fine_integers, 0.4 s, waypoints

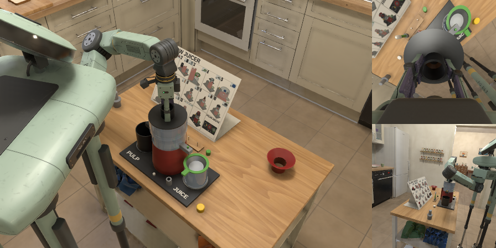R 412 -247 288, 0 0 -100, -96 -28 0, 49. Base. Camera -441 -549 1100, 69 19 -70, 26 -97 -1
41215,-24704,28840,25111,-18840,-24,4857,0,0,0

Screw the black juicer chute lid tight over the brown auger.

41215,-24706,28740,24952,-19047,-15,6188,10,5,3
